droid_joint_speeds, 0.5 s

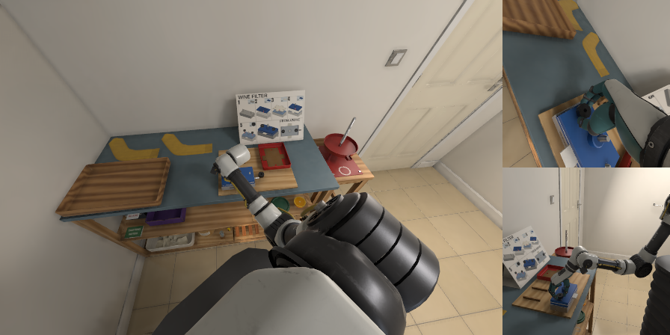R joints 14 10 95 11 -71 0, 518 -286 894, 0 1 -100, 100 2 0, 24, tips 14 27 124, 24 66 125, 6 66 125, -10 42 57, -22 41 51. Torso joints 440. Base. Head -41 50. Camera 50 -55 1539, 49 -42 -77, -65 -76 0

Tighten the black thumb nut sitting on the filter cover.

[0.30, -0.43, -0.62, -1.44, -0.44, 2.05, 0.90, 0.000, 0.000, 0.000, 0.000, 0.000, 0.000, 0.000, 0.000, 0.000, 0.000, 0.000, 0.000, 0.000, 0.000, 0.000, 0.000, 0.000, 0.000, 0.000, 0.00, 0.00]
